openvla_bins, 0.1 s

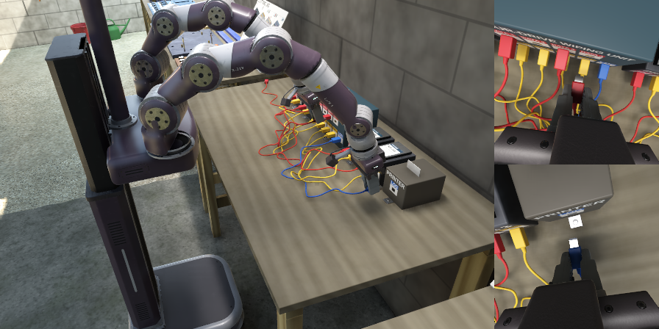R 344 62 1086, 33 75 58, 24 53 -81, 16. L 241 -160 1343, 40 68 61, 34 51 -79, 16. Base. Camera 732, -6 -83 -55

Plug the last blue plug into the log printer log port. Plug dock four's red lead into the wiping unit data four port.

133 131 129 127 125 126 0 132 131 128 128 132 130 0 128 128 128
